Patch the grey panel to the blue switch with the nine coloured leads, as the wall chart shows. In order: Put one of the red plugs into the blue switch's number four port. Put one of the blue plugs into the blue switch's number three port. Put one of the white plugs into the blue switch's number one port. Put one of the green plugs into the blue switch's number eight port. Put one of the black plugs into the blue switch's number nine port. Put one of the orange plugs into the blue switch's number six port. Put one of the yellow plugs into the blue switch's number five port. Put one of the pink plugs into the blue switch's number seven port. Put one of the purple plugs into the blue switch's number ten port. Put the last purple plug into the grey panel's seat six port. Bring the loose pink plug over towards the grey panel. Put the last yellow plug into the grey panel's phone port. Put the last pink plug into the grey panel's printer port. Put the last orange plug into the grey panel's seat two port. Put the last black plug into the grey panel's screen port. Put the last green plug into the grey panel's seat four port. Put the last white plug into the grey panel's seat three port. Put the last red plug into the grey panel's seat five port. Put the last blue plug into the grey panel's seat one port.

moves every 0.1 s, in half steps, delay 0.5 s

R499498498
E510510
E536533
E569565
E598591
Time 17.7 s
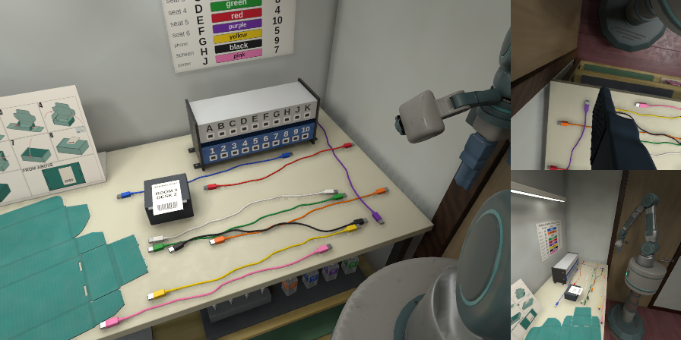C543 R591612359500600499403500477090e571468312

E610603
E602595
E573569
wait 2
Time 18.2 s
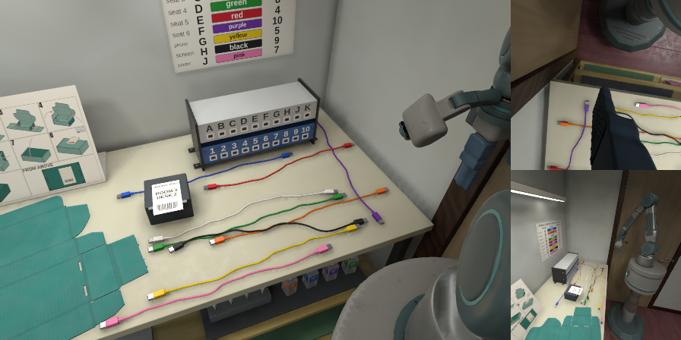C543 R591612359500600499403500477090e571468312

hold
hold
hold
hold
hold
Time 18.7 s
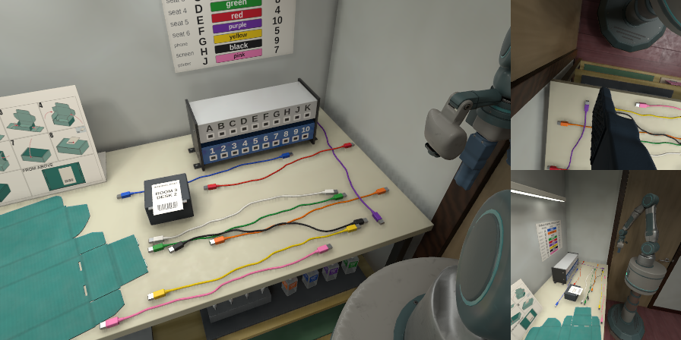C543 R591612359500600499403500477090e571468312

B503505500
B509516500
B516530500
B521540500
B523542500
B520537500
B514525500
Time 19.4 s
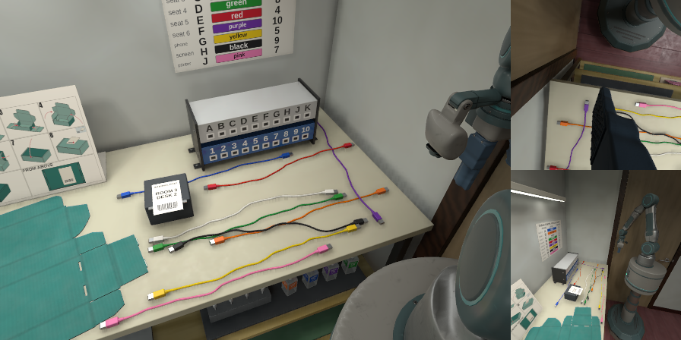C543 R591612359500600499403499477090e570468313

hold
hold
hold
hold
hold
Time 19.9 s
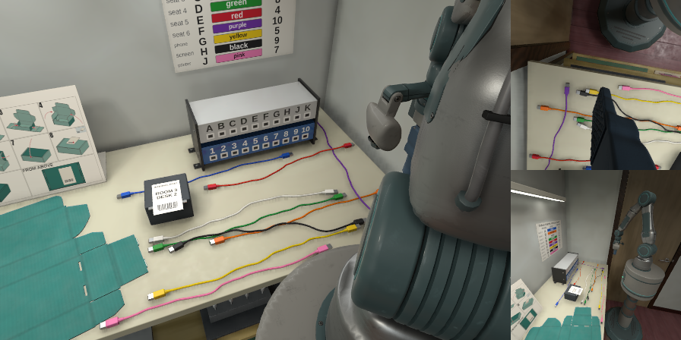C543 R568612366500600499403500477090e550468318

hold
hold
hold
R484490507502496500460
R466480521502492500460
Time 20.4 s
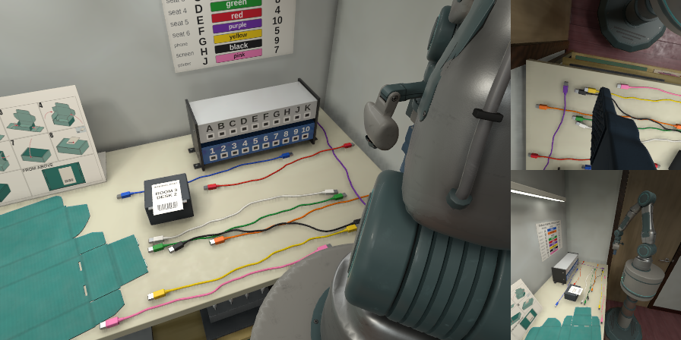C543 R568612366500600499403500477090e547468319

R444466538501488502460
R429456550503484505500
R418450554505482505464
R415450557504480506500
R413448558504480506500
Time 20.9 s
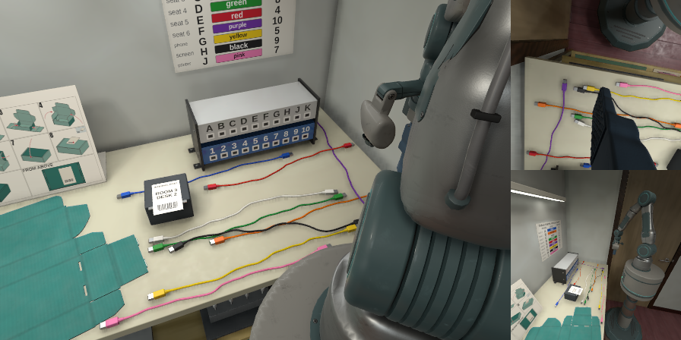C543 R567612366500600500403500477090e547468319

R414450558505480509500
R415450559505480509500
R416448559504480506500
R414448559503482506500
R413450558505480507500
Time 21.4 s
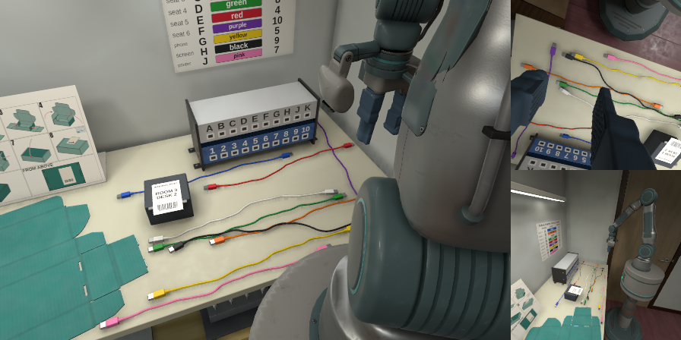C543 R547600381497600502408498461050e539466316

R415450558504480509500
R416448557502480508500
R419450557502482507500
R424454552502482507500
R442464538503486505500
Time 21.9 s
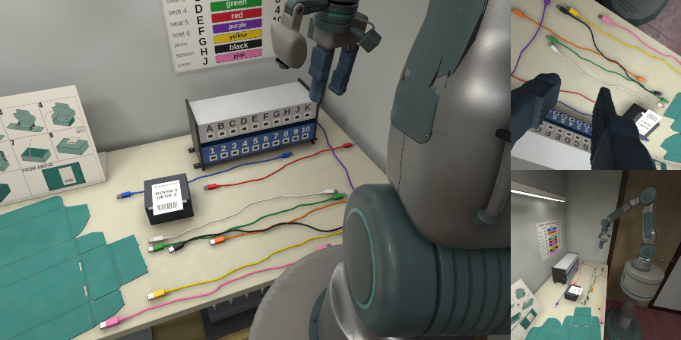C543 R524587397492600504416495446038e533466317

R462476525502490504500
R482486510
hold
R501498499501500501500
hold
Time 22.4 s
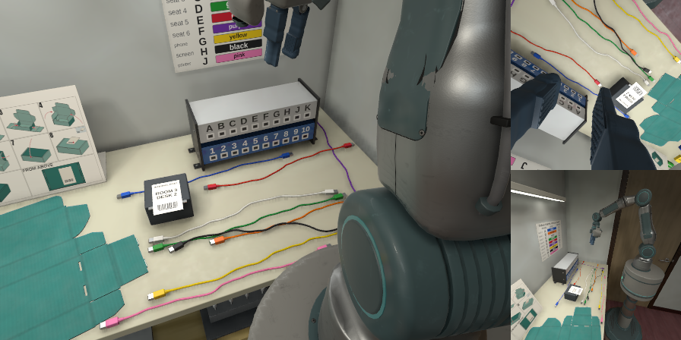C543 R503575412486599503427492432038e528469324

hold
R500502497
R500508497e499512504
R500518497e500524503
R500526497e500532503
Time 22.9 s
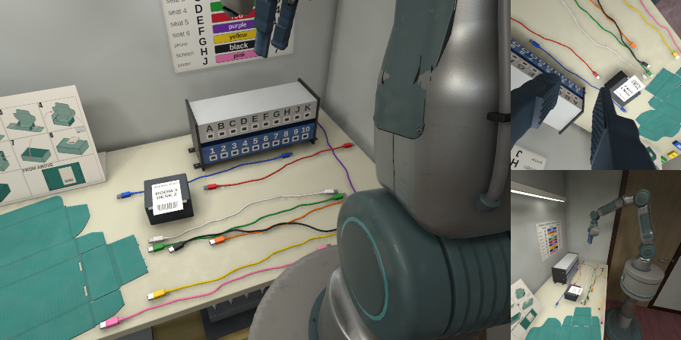C543 R500573414484599503430491430038e527470327

R500532497e500536503
R500538497e499542504
R500546497e500546506
R501552499e499548507
R501548499e499546507
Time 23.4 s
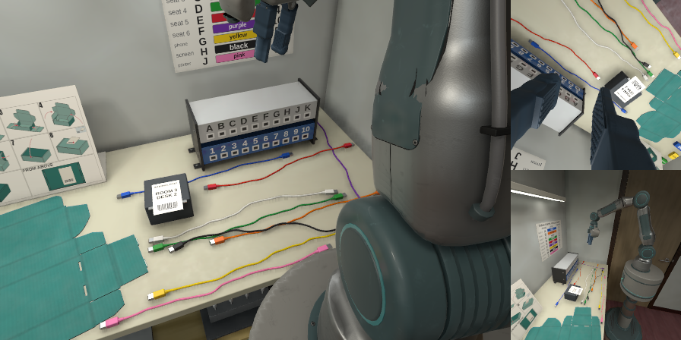C543 R500576414484599504430491430038e527472327

R500542497e499544504
R500538497e500542503
R501538496e499544504
R500540497e499544504
R500538497e499544504
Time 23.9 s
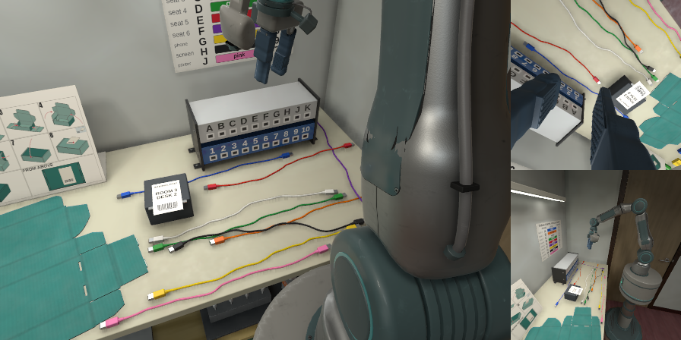C543 R500588414484599504430491430038e527483327

R500540497e499544504
R501538499e500544503
R501542499e499546504
R501540499e499546504
R500542497e499546504
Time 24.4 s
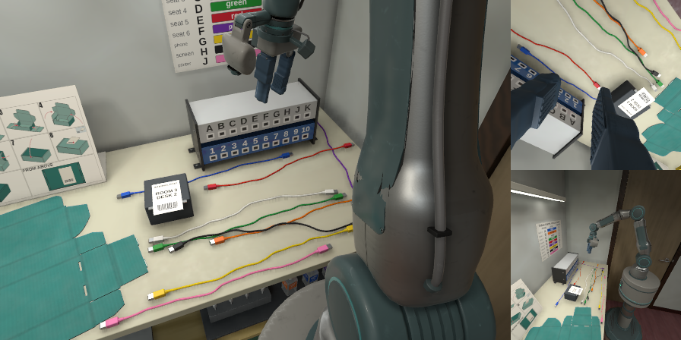C543 R499600414484599504430491430038e527494327

R500540497e500544503
R500538497e500544503
R500540497e499544504
R500540497e499544504
R500540497e499544504
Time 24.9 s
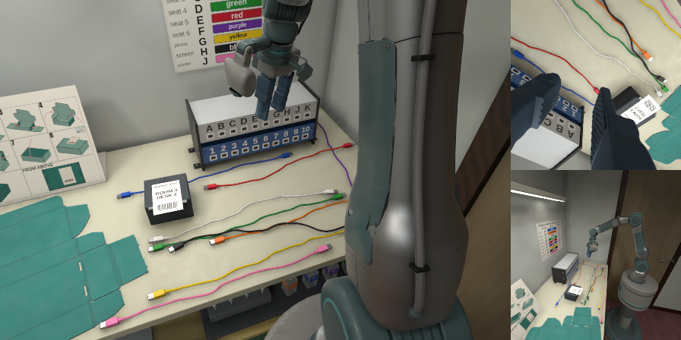C543 R500611414484599504430491430038e526505327

R501538499e500544503
R501540499e499544504
R501540499e499544504
R500540497e499544504
R500538497e500544503
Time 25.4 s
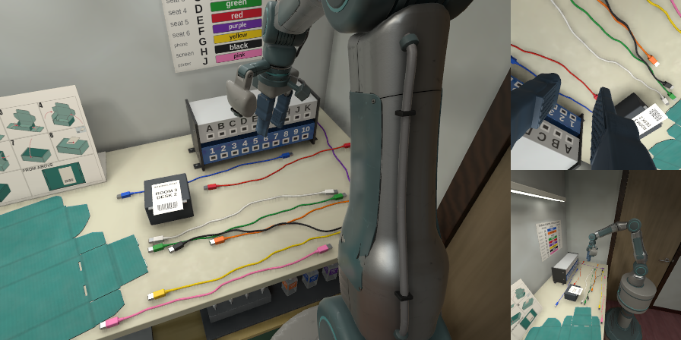C543 R500622414484599504430491430038e526517327

R500540497e499544504
R500540497e499544504
R500542497e499544504
R500540500e499544504
R500538500e499544504
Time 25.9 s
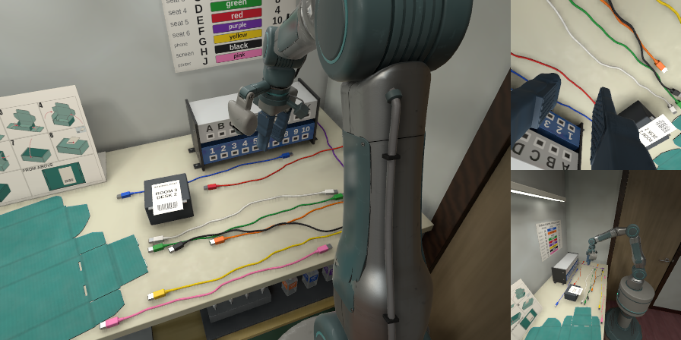C543 R500633414484599504430491430038e527528327

R501536499e500544503
R500532497e500542500
R500526497e501540499
R500518497e500528500
R501508499e500514503
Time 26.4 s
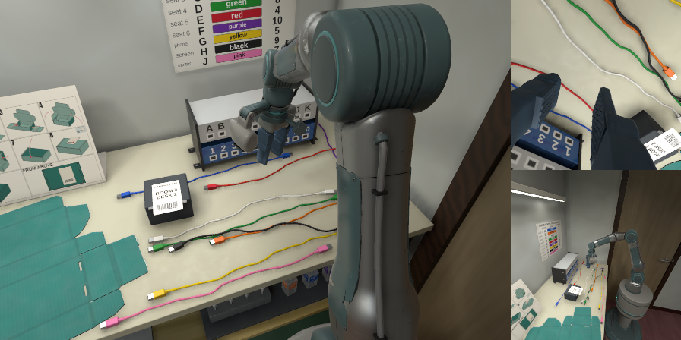C543 R500645414484599504430491430038e526539327

hold
hold
R490502502501494501500
R477506506500486503500
R465510513499474504500
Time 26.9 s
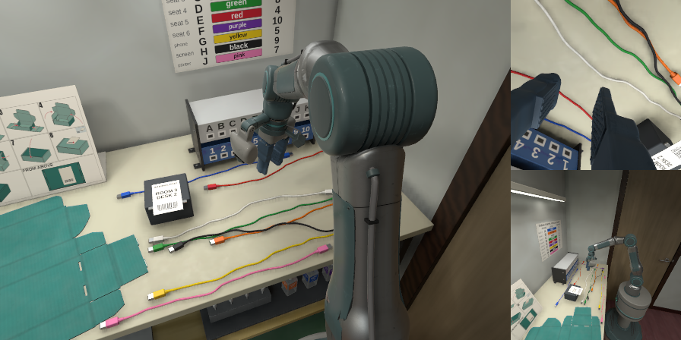C543 R500652414484599504430491430038e527549327

R456514517500466506500
R450518518501462507500
R447520519500462507500
R448524518500462507500
R450526517499460507500
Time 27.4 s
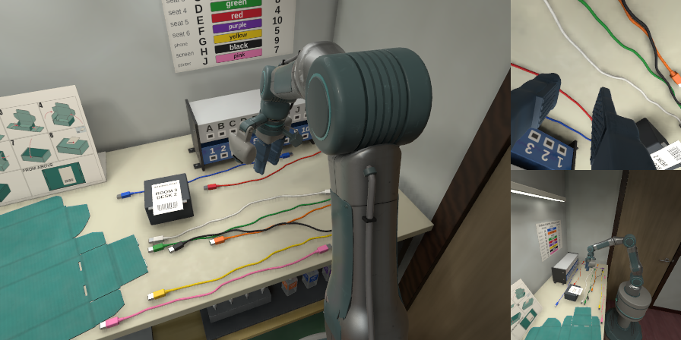C543 R497653415483598502435490425038e526550328

R453528517499460507500
R450528516496460508500
R451528518496462507500
R453528518497462507500
R453528514497462506500
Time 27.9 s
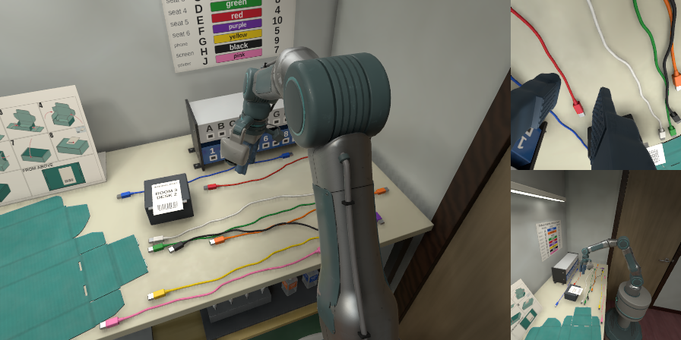C543 R483659420477597494465487407038e521556339

R457524513496464506500
R466518512498472506500
R479510506500482504500
R492504503500492502500
hold
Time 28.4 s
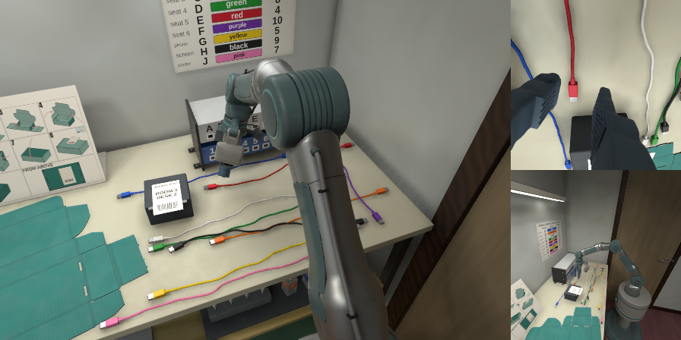C543 R470667425476595482502482402038e514567352

hold
hold
hold
R502496498
R503494496
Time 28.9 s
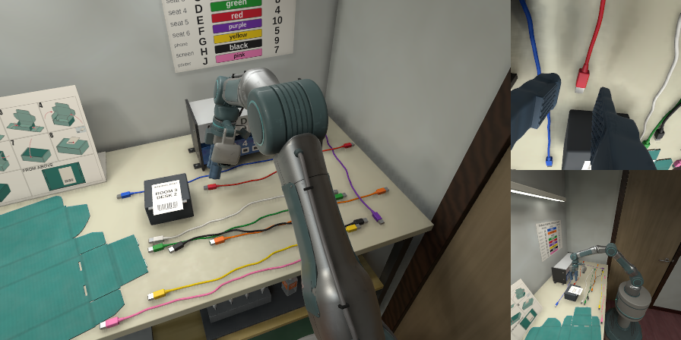C543 R463671428477594476521481404038e509575360

hold
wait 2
R500514498500500500483
R500532498
R498542498
R498542498
